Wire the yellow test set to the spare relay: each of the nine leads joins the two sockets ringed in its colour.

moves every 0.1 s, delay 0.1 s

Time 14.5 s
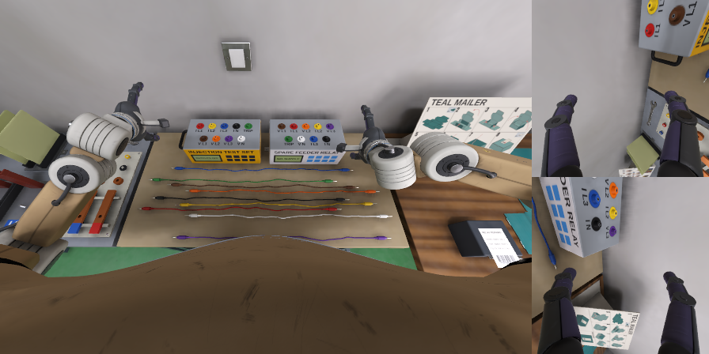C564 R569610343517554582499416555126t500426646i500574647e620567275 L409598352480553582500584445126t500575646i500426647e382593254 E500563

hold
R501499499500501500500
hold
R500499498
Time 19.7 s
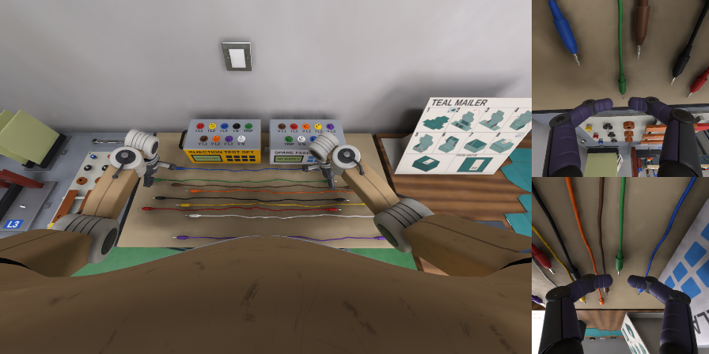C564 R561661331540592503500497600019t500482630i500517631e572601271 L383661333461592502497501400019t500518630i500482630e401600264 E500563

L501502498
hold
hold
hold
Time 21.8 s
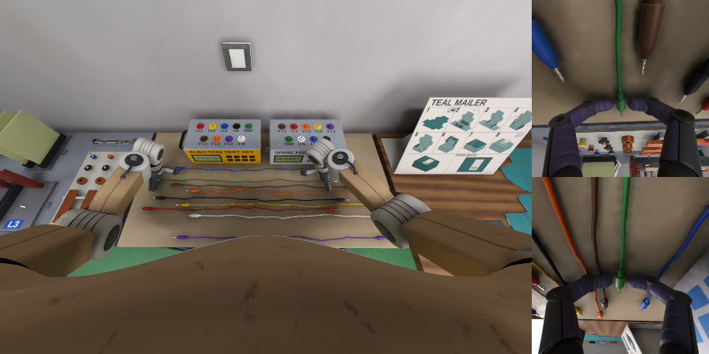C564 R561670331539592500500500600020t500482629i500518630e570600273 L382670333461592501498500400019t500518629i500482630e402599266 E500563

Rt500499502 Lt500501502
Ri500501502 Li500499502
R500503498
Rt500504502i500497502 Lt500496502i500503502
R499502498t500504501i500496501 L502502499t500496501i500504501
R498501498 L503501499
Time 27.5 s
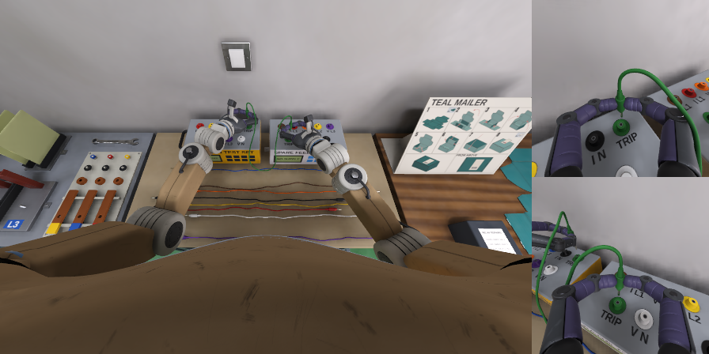C564 R517627367460535585591500542006t500488630i500511631e571607256 L478627383540534585590500457006t500512630i500489631e436601268 E500563

R499510498 L498509497
R499508499 L500507499
R500507499 L500506499
R500506498 L500505499
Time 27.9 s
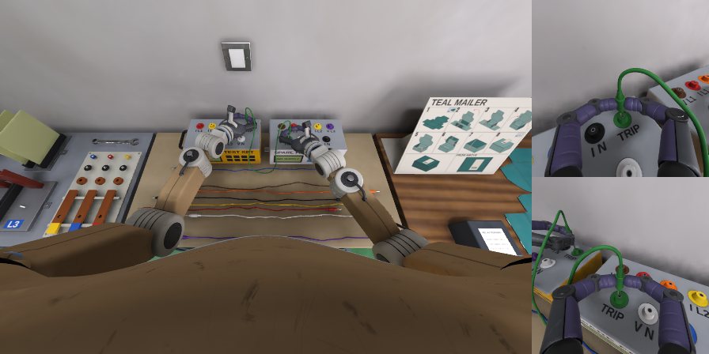C564 R517631367460534585591500542006t500488630i500511631e570607255 L478631383540534585590500457006t500512630i500489631e436602268 E500563

R499504498 L500505498
R499503498t500510494i500483489
Rt500512492i500480486 Lt500489493i500518489
Rt500514490i500477483 Lt500487492i500521487
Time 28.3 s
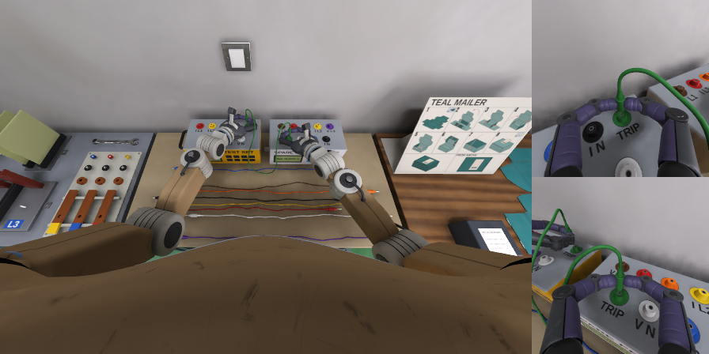C564 R517633367460534585591500542006t500488630i500511631e570607255 L478632383540534585590500457006t500512630i500489631e436602268 E500563

Rt500516489i500475481 Lt500485490i500523484
Rt500519486i500471476 L499501498t500482487i500527479
R499502498i500470475 L499504498t500481485i500529476
R499505498 L499506498t500480485i500530475
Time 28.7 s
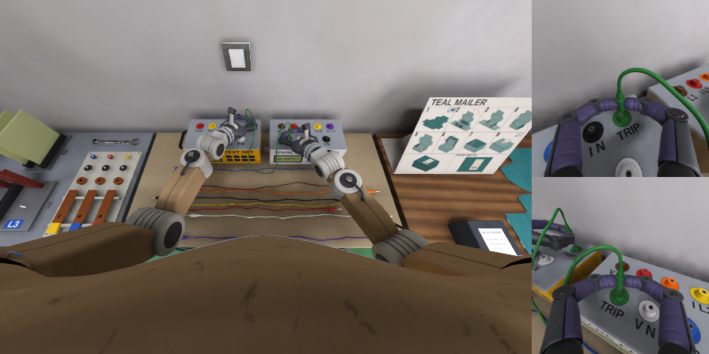C564 R517633367460534585591500542006t500488629i500511631e570607255 L478632383540534585590500457006t500512630i500489631e436602268 E500563

R499508498 L499509497
R499509498 L499509498
R500511498 L498510497
R500511498 L498512497
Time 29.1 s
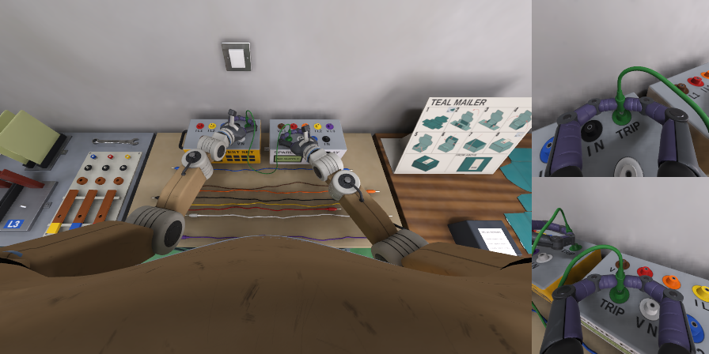C564 R517635367460534585591500542006t500488629i500511631e569607256 L478634383540533585590500457006t500512630i500489631e436601269 E500563

R500511498 L498513497
R499513498 L498514497
hold
hold
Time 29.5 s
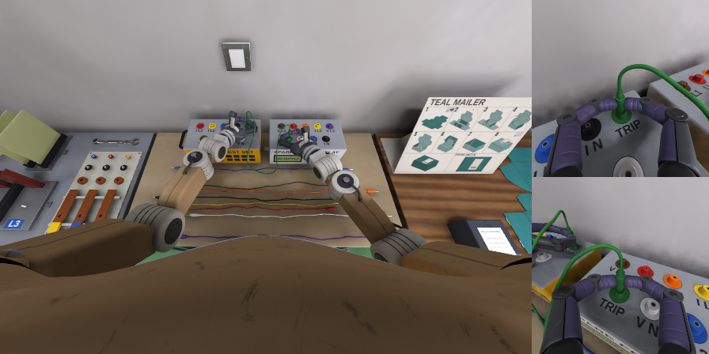C564 R517636368460533586591500542006t500489629i500511630e569607257 L478636384540533585590500457006t500512630i500489631e436601271 E500563

hold
R500508498 L498506497
R500504498 L498502496
R500500498 L498500496
R500498498 L498497497
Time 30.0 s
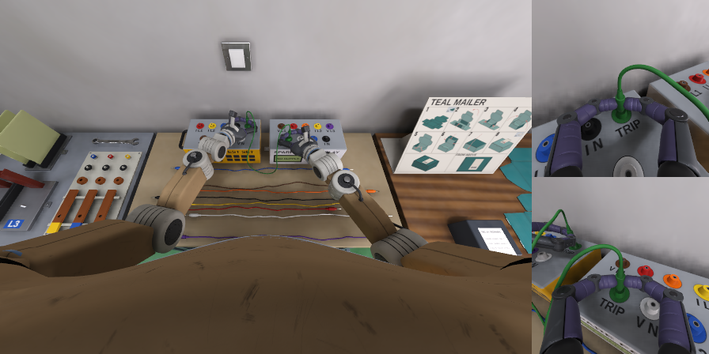C564 R517635367460534585591500542006t500488629i500511630e569607256 L478636384540534585590500457006t500512630i500489631e436601270 E500563

hold
R499498498
hold
Rt500518487i500471477
Rt500515490i500475482
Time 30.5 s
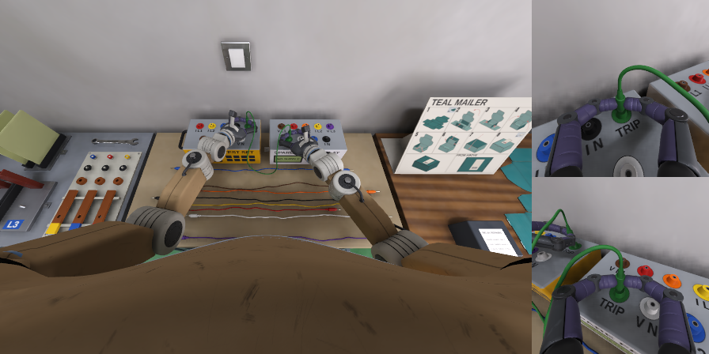C564 R517635366460535585591500542006t500488629i500511630e569607254 L478635382540534585590500457006t500512630i500489631e436601268 E500563

R499498498t500512493i500480487
R499498497t500509495i500484491
hold
hold
Rt500511494i500482489
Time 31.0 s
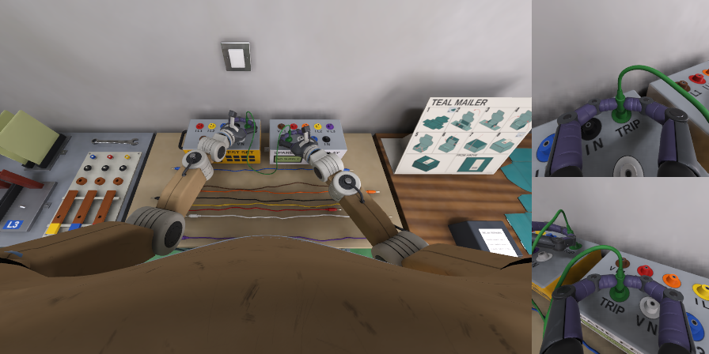C564 R517635366460535585591500542006t500488630i500511631e569607254 L478635382540534585590500457006t500512630i500489631e436601268 E500563

Rt500513492i500479486
Rt500515490i500476483
Rt500516489i500475481 L499498498
Ri500475482
hold
hold
L499498499
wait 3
Rt500515490i500475482 Lt500485489i500523483
Rt500510493i500483488 Lt500495497i500508496
Rt500500498i500497496 Lt500501500i500499500
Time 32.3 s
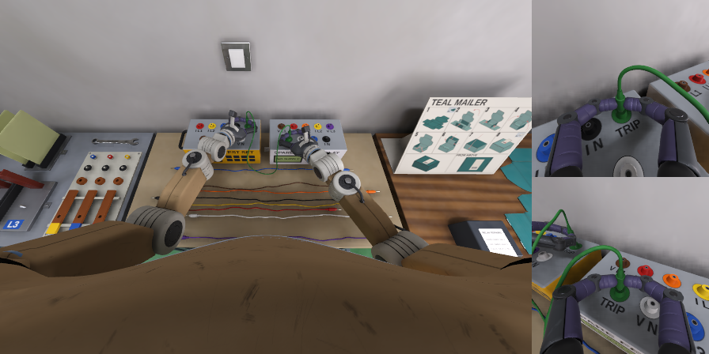C564 R517635366460534585591500542006t500488630i500511631e569607254 L478636383540534585590500457006t500512630i500489631e436601268 E500563

Rt500493500i500506499 Lt500504500i500497500
Rt500492501i500508500 Lt500505500i500494500
R499498499t500493501i500508500 Lt500507500i500492499
Rt500498500i500505500 Lt500505500i500494500
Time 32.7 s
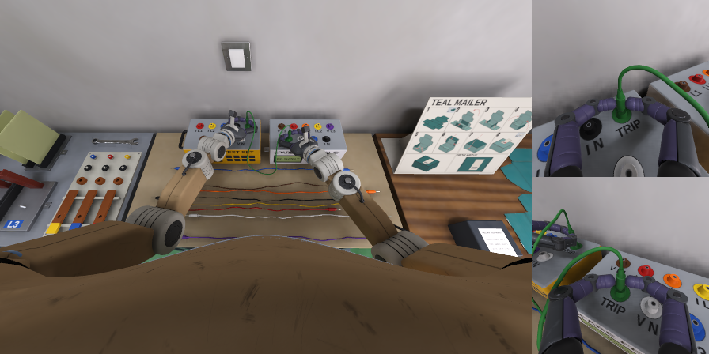C564 R517635366460535585591500542015t500483630i500515630e569607254 L478635383540534585590500457012t500515630i500486631e436601269 E500563

Ri500501500 Lt500502500i500498500
Rt500501500
Lt500499500
Ri500499500
hold
L500498498
R501497497 L498496496
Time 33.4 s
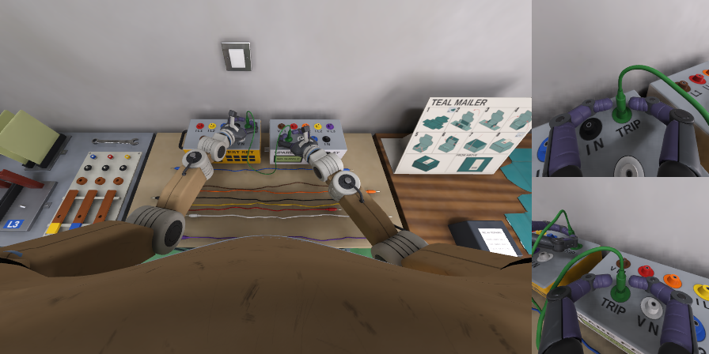C564 R517635366460535585591500542021t500481630i500519630e569607254 L478635383540534585590500457021t500519630i500482631e436601269 E500563

R502496494500500499500 L497494492500500501500
R505493489500499494500 L494490486499501506500
R509492484499499488500 L491487479497502512500
R516492477496498479500 L485487467495504521500
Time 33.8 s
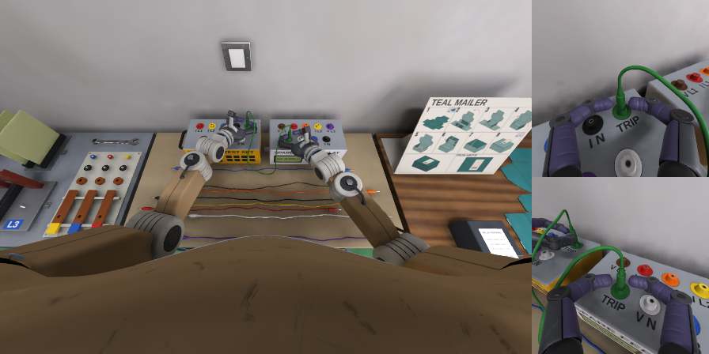C564 R518634365461535585591499542021t500481630i500518630e570608253 L477634381540535585590501457021t500519630i500482631e435603265 E500563

R522495471494498474500 L480490457493506526500
R529499467491497471500 L477495451490507529500
R532504466489497470500 L475500450488506529500
R535508467487497471500 L473505450486506528500
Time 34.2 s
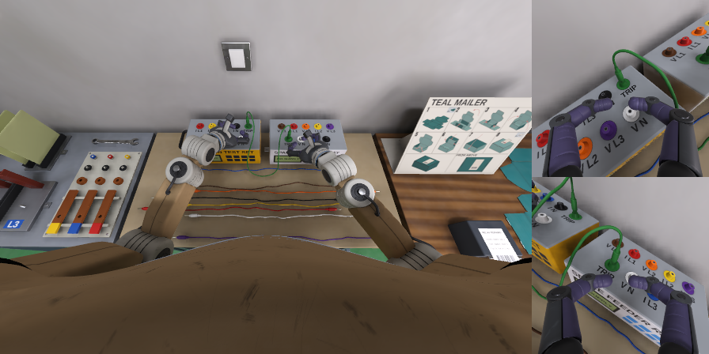C564 R527633353473553580584472547021t500481630i500518630e577608248 L469630364530556577582527449020t500519630i500482631e428607255 E500563

R537511468485496473500e529491511 L471509452485507527500
R541512467482495473500e531489514 L467513452483507526500
R544514467481495474500e524490509 L466515453482507524500
R545515467480494476500e511496498 L464516455481508522500
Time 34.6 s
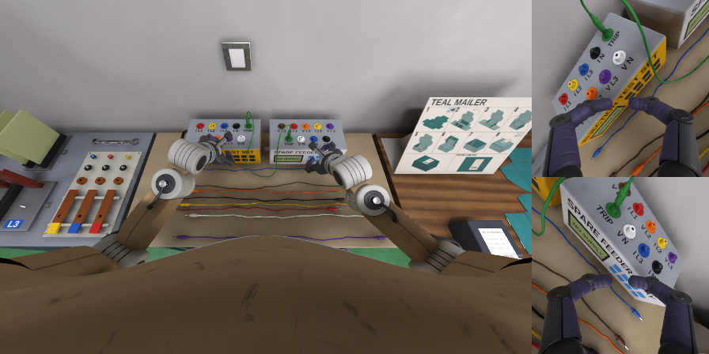C564 R543638340494575566565453560021t500481630i500518630e589604250 L457635344511578562562543435020t500519630i500482631e414607253 E500563

R547517466478492477500e503500490 L462518455480509522500
R549518467477491479500e496504487 L461521458479509520500
R549519468476490481500 L461521462479510517500
R548520470476488483500 L461523464479511515500
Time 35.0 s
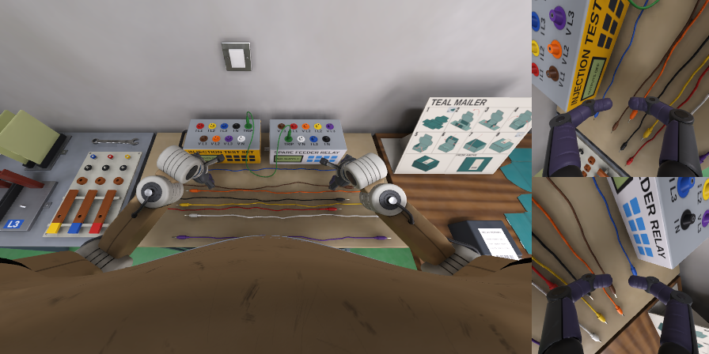C564 R562645326514589542542456579021t500481630i500518630e592604246 L441643326492592539541539417020t500519630i500482631e408606249 E500563

R549521470476486483500 L461524466479512514500
R547522471476484485500 L462525470479513512500
R545521474477483487500 L465525474480514510500
R534519480480484490500 L473523480483513508500
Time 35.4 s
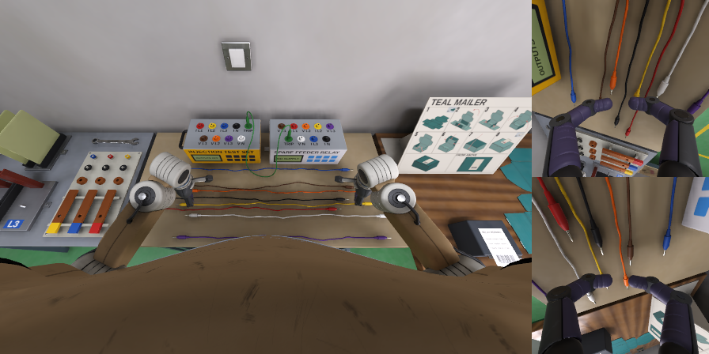C564 R580653315528594519520475595021t500481630i500518630e592604242 L427651313480596517522522405020t500519630i500482631e408607243 E500563

R526517485484486492500 L479520486487511506500
R514511492491492495500 L489513492493506503500
R505505496 L495507496497503501500
hold
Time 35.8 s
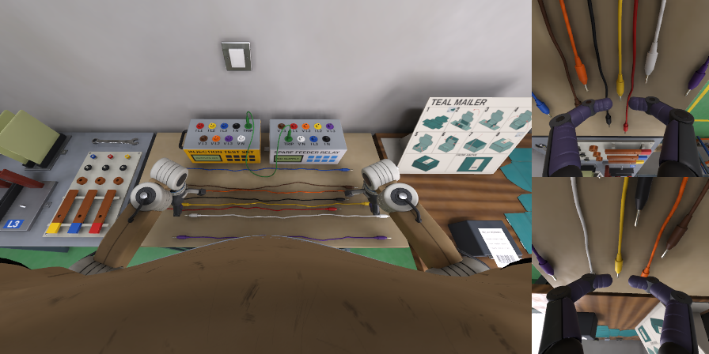C564 R593661307538593502497499600021t500481630i500518630e593604242 L417661305472596500504502400020t500519630i500482631e408607242 E500563

R500499499
R500499499 L500499500
hold
hold
hold
